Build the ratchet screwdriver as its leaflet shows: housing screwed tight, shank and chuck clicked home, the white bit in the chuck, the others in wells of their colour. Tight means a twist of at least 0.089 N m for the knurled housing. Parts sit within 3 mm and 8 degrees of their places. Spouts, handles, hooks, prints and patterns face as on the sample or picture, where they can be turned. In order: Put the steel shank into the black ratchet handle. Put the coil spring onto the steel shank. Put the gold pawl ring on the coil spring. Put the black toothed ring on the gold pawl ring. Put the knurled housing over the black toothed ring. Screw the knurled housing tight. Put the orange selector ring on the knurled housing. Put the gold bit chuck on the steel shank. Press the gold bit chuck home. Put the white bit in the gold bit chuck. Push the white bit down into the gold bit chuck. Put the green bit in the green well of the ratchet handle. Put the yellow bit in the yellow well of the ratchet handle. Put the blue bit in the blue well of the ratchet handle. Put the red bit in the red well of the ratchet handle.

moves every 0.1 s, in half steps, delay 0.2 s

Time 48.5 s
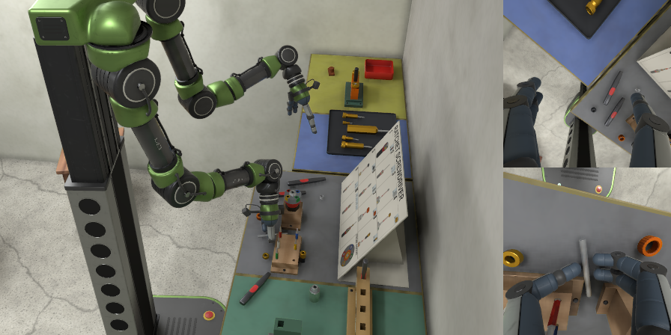C538 R507837595499599510488490599015t500483629i512516631m488515631e443749555 L540790691514599503546496411126t500575645i512426647m488426647e450749663

hold
hold
Rt500504500i500496500m500496500
Ri500495500m500495500
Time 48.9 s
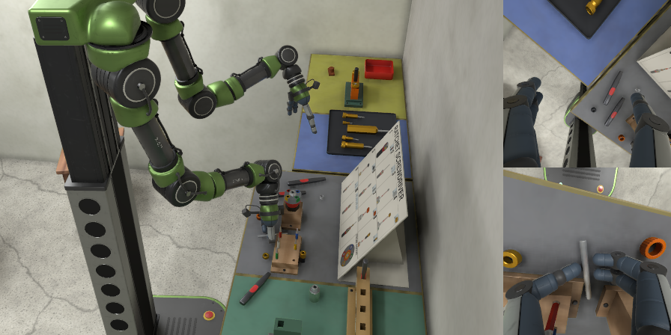C538 R507838595499600509487491599015t500484629i512516631m488515631e443749556 L540790691514599503546496411126t500575645i512426647m488426647e450749663

Rt500505500i500495500m500495500
Rt500504500i500495500m500495500
Rt500504500i500495500m500495500
Ri500495500m500495500
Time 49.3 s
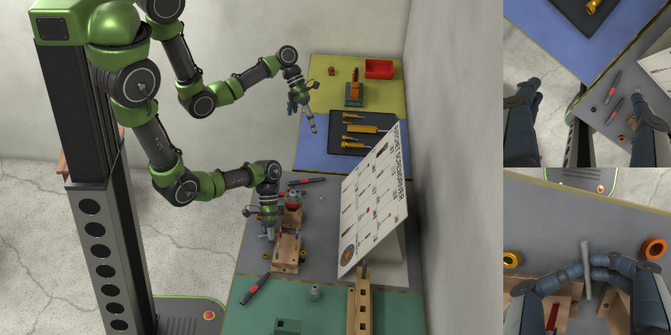C538 R507838595499600509487491599006t500488629i512511631m488511631e443749556 L540790691514599503546496411126t500575645i512426647m488426647e450749663

R499500498t500501499i500499499m500499499
Rt500502498i500499498m500499498
hold
Rt500503499i500498499m500498499
hold
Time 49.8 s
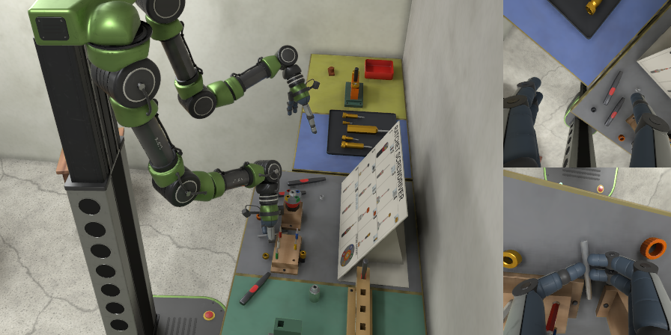C538 R507838595499600509487491599002t500490629i512509630m488509630e443749556 L540790691514599503546496411126t500575645i512426647m488426647e450749663

hold
R487500498
R476500497
R467500494
R465500494
R462500493
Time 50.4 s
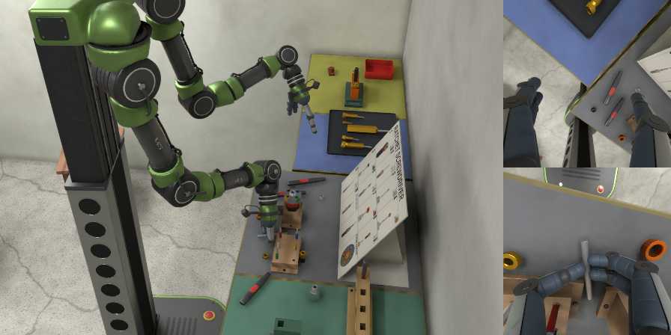C538 R506838594499600509487491599002t500490629i512509631m488509631e442749555 L540790691514599503546496411126t500575645i512426647m488426647e450749663

R463500495
R462500493
R462500493
R464500493
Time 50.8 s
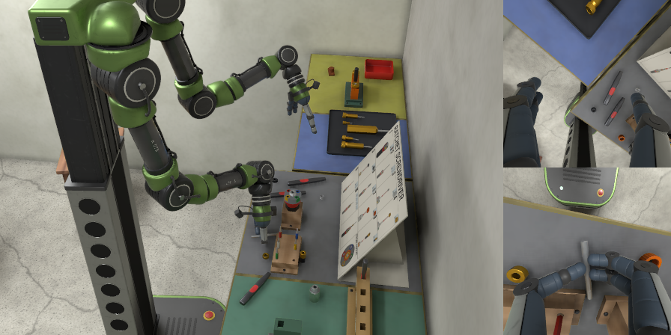C538 R501838594499600509487491599002t500490629i512509631m488509631e438750553 L540790691514599503546496411126t500575645i512426647m488426647e450749663

R464500493
R465500494
R463500495
R463500495
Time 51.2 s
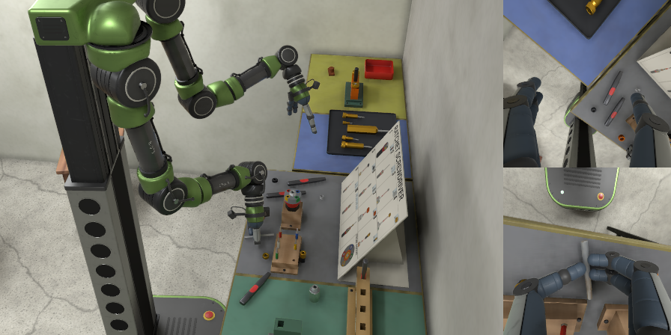C538 R495838593499600509487491599002t500490629i512509631m488509631e434751550 L540790691514599503546496411126t500575645i512426647m488426647e450749663

R463500495
R462500493
R465500494
R475500495
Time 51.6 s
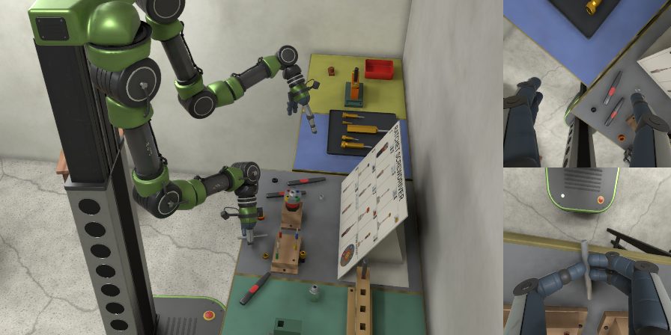C538 R490838592499600509487491599002t500490629i512509631m488509631e431751547 L540790691514599503546496411126t500575645i512426647m488426647e450749663

hold
R493500498
hold
hold
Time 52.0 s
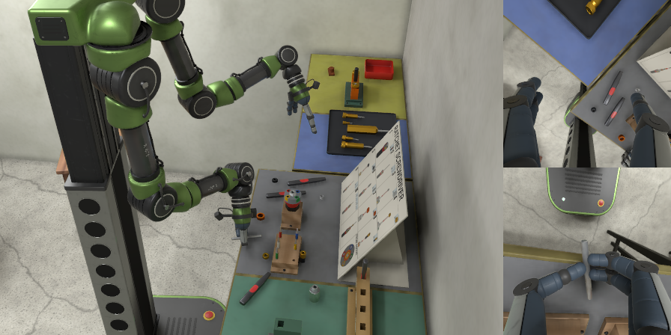C538 R486838592499600509487491599002t500490629i512509631m488509631e429752545 L540790691514599503546496411126t500575645i512426647m488426647e450749663

hold
Rt500501499i500499499m500499499
Rt500501500i500499500m500499500
Rt500498500i500502500m500502500
Rt500497500i500503500m500503500
Rt500496500i500505500m500505500
Rt500494500i500505500m500506500
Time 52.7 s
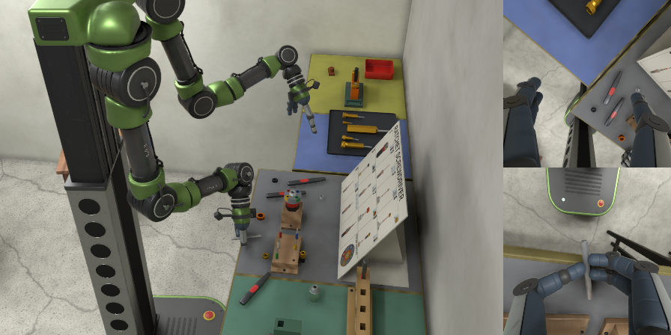C538 R485838592499600509487491599003t500489629i512510631m488509631e428752544 L540790691514599503546496411126t500575645i512426647m488426647e450749663

Rt500494501i500504500
Rt500494501
Rt500495501m500501500
hold
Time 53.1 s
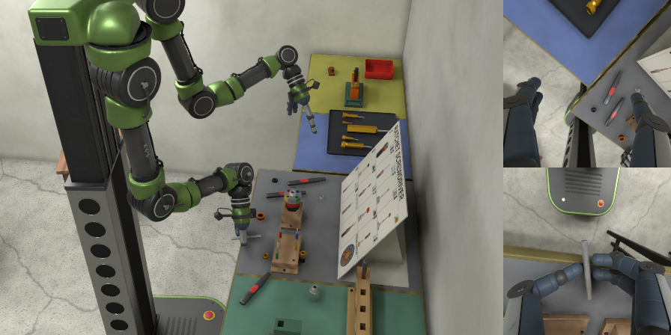C538 R485838592499600509487491599013t500485629i512515631m488515631e428752545 L540790691514599503546496411126t500575645i512426647m488426647e450749663

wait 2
R495500497t500498502
R489500497498500501500
R482500495
R477500495t500499502
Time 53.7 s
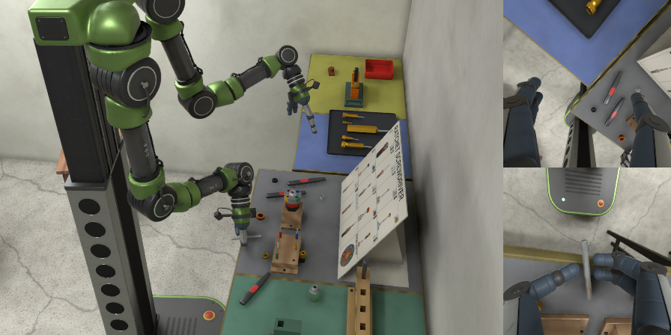C538 R485838592499600509487491599017t500482629i512516631m488516631e428752545 L540790691514599503546496411126t500575645i512426647m488426647e450749663

R475502495498502501500
R477502495t500500501
R482506495
R489508497t500501500
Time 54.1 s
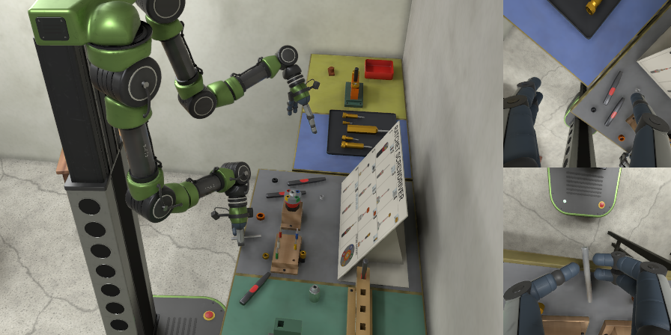C538 R483838592499600507488492599018t500481630i512516631m488516631e427752544 L540790691514599503546496411126t500575645i512426647m488426647e450749663

R494508500t500502499
hold
hold
hold
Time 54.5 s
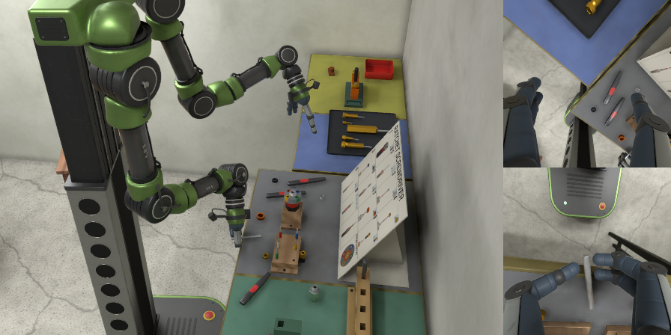C538 R481839591499600507488493599017t500482630i512516631m488516631e427752543 L540790691514599503546496411126t500575645i512426647m488426647e450749663

hold
Rt500505500i500495500m500495500
hold
Rt500505500i500495500m500495500
Rt500505500i500495500m500495500
Rt500501500i500495500m500495500
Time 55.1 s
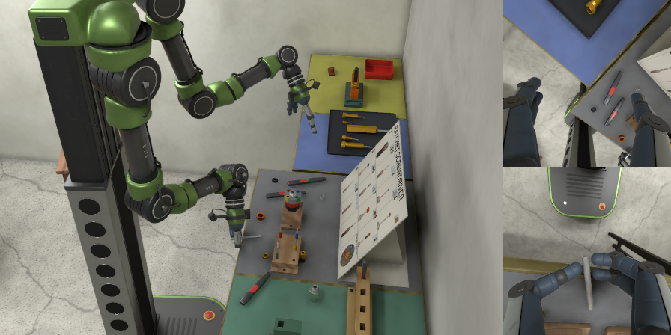C538 R481839591499600507488493599010t500486630i512513631m488513631e427752543 L540790691514599503546496411126t500575645i512426647m488426647e450749663

Rt500502498i500499499m500498499
Rt500506495i500496497m500496497
Rt500511493i500494496m500494496
Ri500493496m500493496
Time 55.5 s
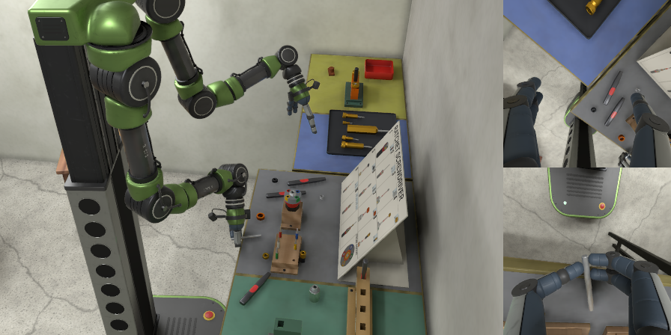C538 R481839591499600507488493599006t500487630i512510631m488510631e427752543 L540790691514599503546496411126t500575645i512426647m488426647e450749663

Rm500493496
Ri500492496
hold
hold
R497492499
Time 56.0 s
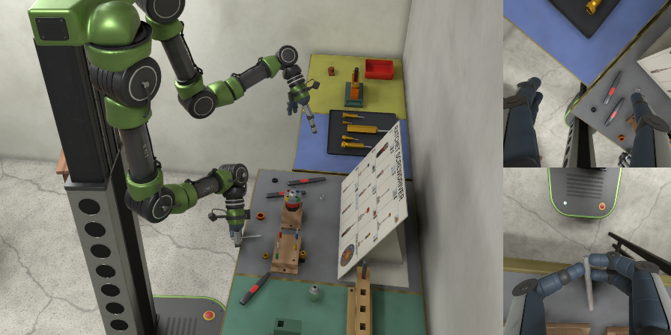C538 R481839591499600507488493599003t500490629i512510630m488510631e427752543 L540790691514599503546496411126t500575645i512426647m488426647e450749663

R497488499
R497488499
R499492498
hold
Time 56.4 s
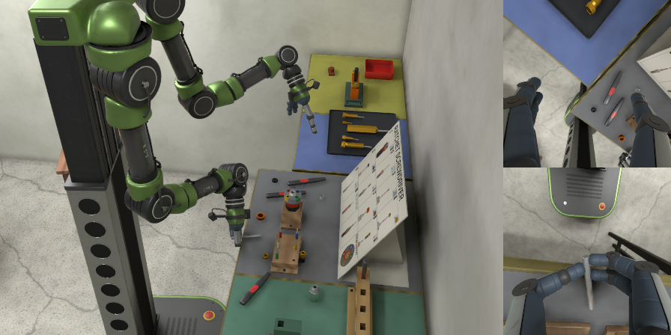C538 R481839591499600507488493599003t500490629i512510630m488510631e427752543 L540790691514599503546496411126t500575645i512426647m488426647e450749663

hold
hold
R506478498
R511458496
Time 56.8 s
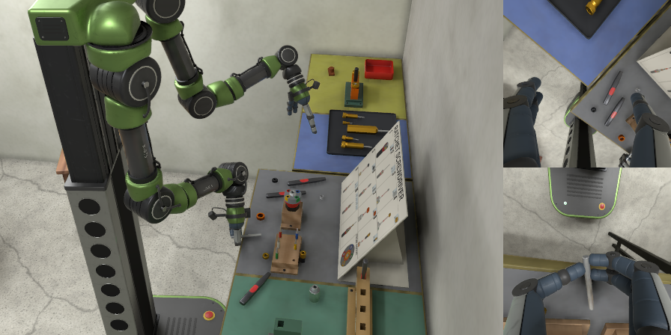C538 R481838591499600507488493599003t500490629i512510630m488510631e427752543 L540790691514599503546496411126t500575645i512426647m488426647e450749663

R515442495504504501500
R517440495508508504500
R515446493514518506500
R511454494522524510500
